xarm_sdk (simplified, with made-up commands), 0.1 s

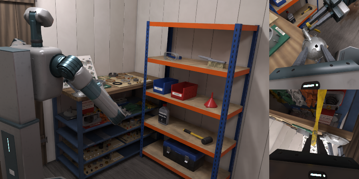R 630 72 909, 64 68 -36, -77 59 -26, 21. L 562 187 906, 33 -57 -75, -88 -48 -2, 58. Base. Camera -823 -1152 1470, 84 47 -28, 50 -86 4
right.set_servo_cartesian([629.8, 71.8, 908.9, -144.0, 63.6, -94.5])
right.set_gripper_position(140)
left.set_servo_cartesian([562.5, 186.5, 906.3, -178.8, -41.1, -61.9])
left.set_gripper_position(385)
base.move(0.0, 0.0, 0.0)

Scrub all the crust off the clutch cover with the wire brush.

right.set_servo_cartesian([619.3, 63.0, 917.2, -145.4, 61.8, -94.8])
right.set_gripper_position(2)
left.set_servo_cartesian([562.0, 186.8, 893.4, -180.5, -40.1, -60.9])
left.set_gripper_position(384)
